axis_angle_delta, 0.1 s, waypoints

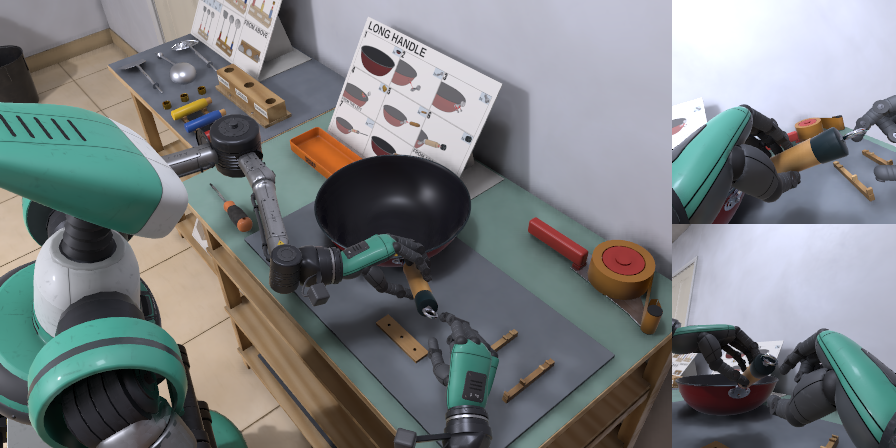R 574 -223 133, 9 94 -32, 54 22 81, 17, tips 15 24 124, 15 69 125, 7 44 74, -10 40 66, -22 39 60. L 584 -122 141, 63 -33 -70, -77 -18 -61, 25, tips 15 -25 125, 21 -63 125, 4 -66 125, -13 -68 121, -28 -61 109. Base. Camera 262 -769 952, 21 70 -68, 93 -36 -8

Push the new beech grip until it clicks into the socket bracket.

right position: 0.8 0.5 1.8; rotation: -0.17 0.16 -0.97 0.3; gripper: 1.7; thumb: 0.0 0.0 0.0; index: 0.0 0.0 0.0; middle: 0.0 0.0 0.0; ring: 0.0 0.0 0.0; little: 0.0 0.0 0.0
left position: -0.3 0.0 -0.2; rotation: 0.85 -0.29 -0.45 3.4; gripper: 0.9; thumb: 1.5 -4.1 -1.8; index: -0.1 1.9 -0.7; middle: 0.0 1.2 -0.5; ring: 0.1 0.7 -0.1; little: 0.0 0.0 0.0
base: 0.0 0.0 0.0
